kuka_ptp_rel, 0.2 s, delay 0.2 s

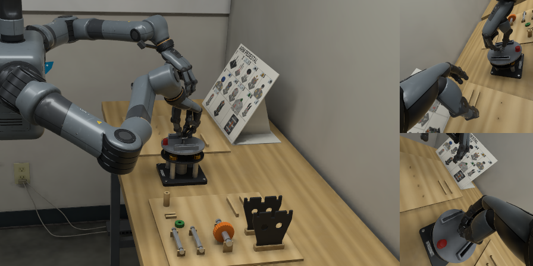R joints 54 48 -54 121 47 -74 47, 542 -12 1010, -1 0 -100, 86 51 -1, 11, tips 17 31 123, 24 57 124, 6 60 124, -13 42 57. L joints 44 80 -34 122 84 -63 13, 557 206 1074, -1 0 -100, -78 63 1, 75, tips 17 -1 123, 28 -92 125, 6 -92 124, -13 -40 67. Torso joints 672. Base. Camera 171 -1664 1723, 23 89 -39, 97 -22 6

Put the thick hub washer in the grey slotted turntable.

R: PTP_REL {A1 -0.32, A2 -0.12, A3 -0.35, A4 -0.27, A5 -0.50, A6 0.42, A7 -0.05}
R: GRIP(0.0)
L: PTP_REL {A1 -0.02, A2 0.01, A3 0.01, A4 -0.04, A5 0.03, A6 0.02, A7 -0.05}
L: GRIP(75.8)
